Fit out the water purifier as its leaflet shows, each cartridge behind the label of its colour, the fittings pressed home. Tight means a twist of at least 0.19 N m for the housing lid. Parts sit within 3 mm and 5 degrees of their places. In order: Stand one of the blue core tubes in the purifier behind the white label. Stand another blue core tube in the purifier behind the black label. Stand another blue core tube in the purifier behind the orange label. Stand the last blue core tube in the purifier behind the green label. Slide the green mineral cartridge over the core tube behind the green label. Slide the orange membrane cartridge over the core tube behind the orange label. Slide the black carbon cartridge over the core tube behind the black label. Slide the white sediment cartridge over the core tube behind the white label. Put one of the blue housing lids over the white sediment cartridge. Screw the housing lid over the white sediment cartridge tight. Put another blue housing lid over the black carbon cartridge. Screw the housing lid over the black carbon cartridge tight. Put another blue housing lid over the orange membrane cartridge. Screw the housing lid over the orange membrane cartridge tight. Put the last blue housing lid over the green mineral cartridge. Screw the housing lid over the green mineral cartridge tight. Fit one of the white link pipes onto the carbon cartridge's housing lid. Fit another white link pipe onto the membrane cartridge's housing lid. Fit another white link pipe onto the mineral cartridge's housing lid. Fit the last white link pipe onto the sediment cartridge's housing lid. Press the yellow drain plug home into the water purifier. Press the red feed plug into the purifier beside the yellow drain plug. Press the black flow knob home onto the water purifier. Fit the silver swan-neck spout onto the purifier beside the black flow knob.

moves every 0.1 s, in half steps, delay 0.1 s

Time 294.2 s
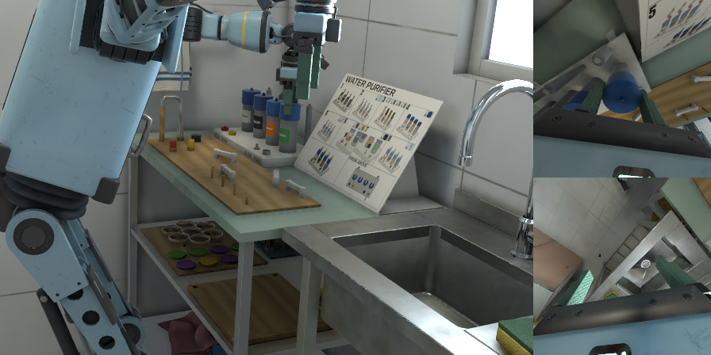C517 R520553547500600500519500598110e473502486 L523603750500600499454499411058e446544755

L500506500502608499500
L501506502502608499500
L501506502500608500500
L501506502500608500500
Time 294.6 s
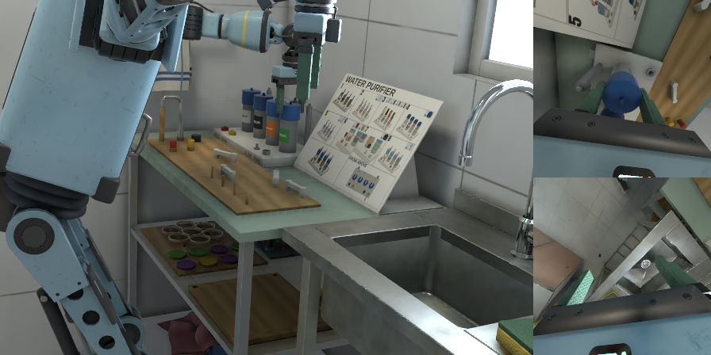C517 R520553547500600500519500598110e473502486 L523603750499600499404498472058e446543755

L501506502499608498500
L501506502499608498500
L501506502499610498500
L503506501499610498500
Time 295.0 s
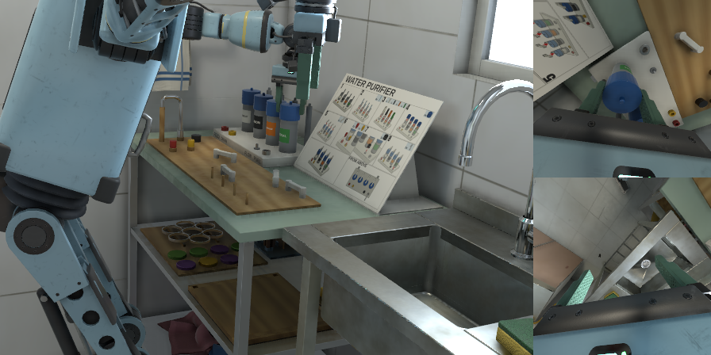C517 R520553547500600500519500598110e473502486 L523603750498600500413499550058e447543755

L503506501499608498500e501492502
L503506501497608499500
L503506501498600501500
L503506501498564501500
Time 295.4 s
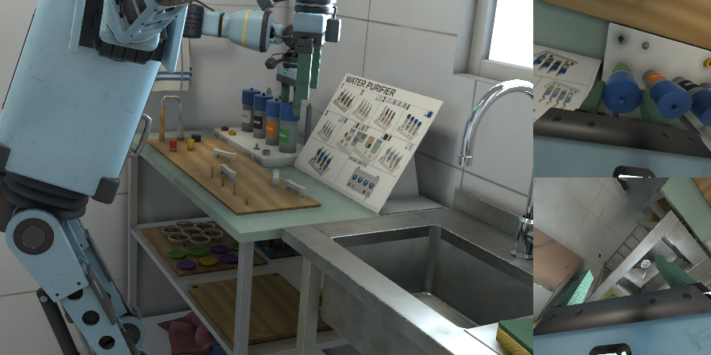C517 R520553547500600500519500598110e473502486 L523603750498600501473499596058e447542755

hold
hold
hold
L503506501498502501518
hold
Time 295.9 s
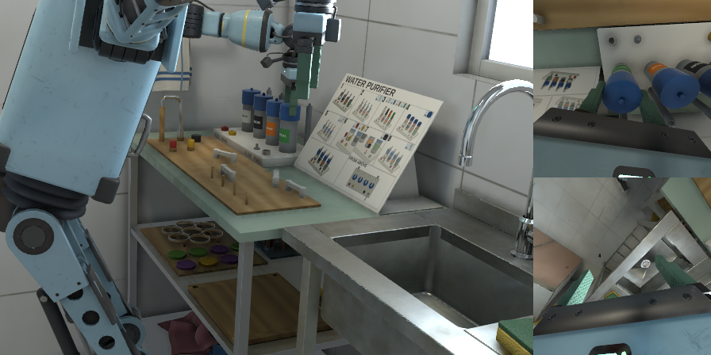C517 R520553547500600500519500598110e473502486 L523603750498600501483499599058e447542755

hold
hold
L499498498499476498500
L499498498500432500500
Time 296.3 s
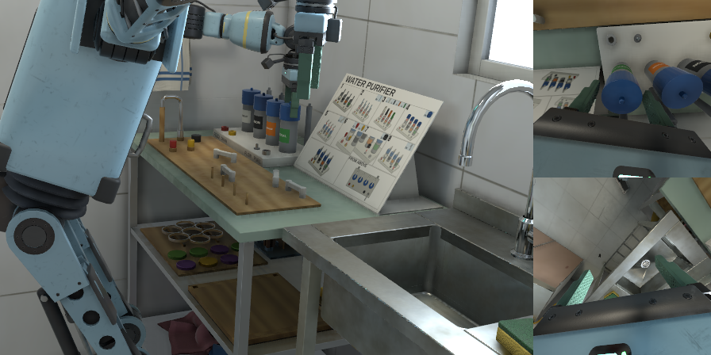C517 R520553547500600500519500598110e473502486 L523604751498600500482500598076e447542755

L500500500500402500500
L502500499500392500500
L500500500500392500500
L500500500500392500500
